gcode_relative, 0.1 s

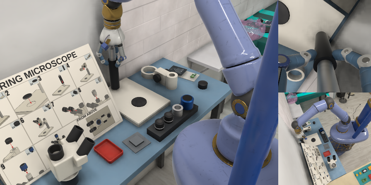R 594 139 151, 9 3 -100, 95 29 9, 31, tips 0 -23 145, 20 12 145, -21 11 145. Base. Camera -267 510 678, 70 -40 -59, -50 -86 -2

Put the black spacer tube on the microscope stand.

G91 G1 X0.0 Y0.0 Z-2.5 A0.0 B0.0 C0.0 S15.7
